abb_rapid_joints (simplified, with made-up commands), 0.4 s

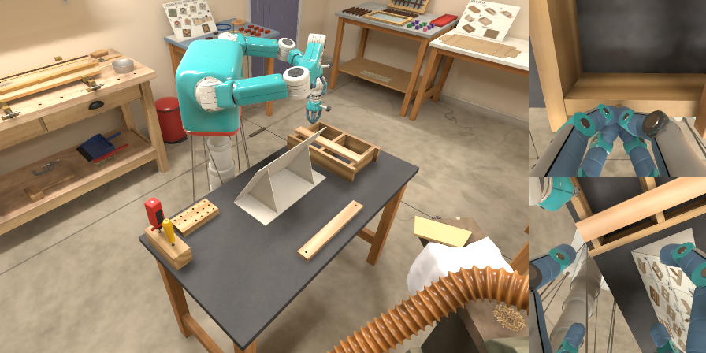R joints 97 26 -65 81 -82 100 7, 443 -10 348, 0 0 -100, -36 -93 0, 92, tips 0 -53 123, 53 0 123, 0 53 123, -53 0 123. L joints 76 35 -84 83 -97 75 -25, 489 132 105, 1 0 -100, 3 -100 0, 0, tips 0 6 124, 6 0 124, 0 -4 122, -6 0 124. Torso joints 495. Base. Camera 240 -1417 1033, 0 76 -65, 100 1 1
T_ROB_R: MoveAbsJ [97.4,25.5,-64.9,81.0,-82.2,100.0,7.5], v10, fine, tool0;
T_ROB_R: g_MoveTo 92.4;
T_ROB_R: Set_thumb [0.0,-52.8,123.4];
T_ROB_R: Set_index [52.9,0.0,122.9];
T_ROB_R: Set_middle [0.0,52.9,123.1];
T_ROB_R: Set_ring [-53.0,0.0,123.0];
T_ROB_L: MoveAbsJ [75.9,35.4,-83.5,83.3,-97.2,74.6,-24.9], v10, fine, tool0;
T_ROB_L: g_MoveTo 0.0;
T_ROB_L: Set_thumb [0.0,5.5,123.8];
T_ROB_L: Set_index [5.9,0.0,124.4];
T_ROB_L: Set_middle [0.0,-4.1,122.4];
T_ROB_L: Set_ring [-6.2,0.0,123.8];
Set_torso [495.4];
Set_base [0.0,0.0,0.0];

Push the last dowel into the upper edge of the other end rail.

T_ROB_R: MoveAbsJ [97.5,25.2,-65.0,80.2,-82.2,100.1,6.9], v10, fine, tool0;
T_ROB_R: g_MoveTo 92.3;
T_ROB_R: Set_index [52.6,0.0,122.9];
T_ROB_R: Set_middle [0.0,52.7,123.1];
T_ROB_R: Set_ring [-53.5,0.0,122.9];
T_ROB_L: MoveAbsJ [74.5,34.4,-84.5,81.6,-98.0,73.4,-25.6], v30, fine, tool0;
T_ROB_L: Set_thumb [0.0,-2.6,119.8];
T_ROB_L: Set_index [-6.3,0.0,117.3];
T_ROB_L: Set_middle [0.0,4.1,118.4];
T_ROB_L: Set_ring [5.0,0.0,117.7];
Set_torso [494.5];
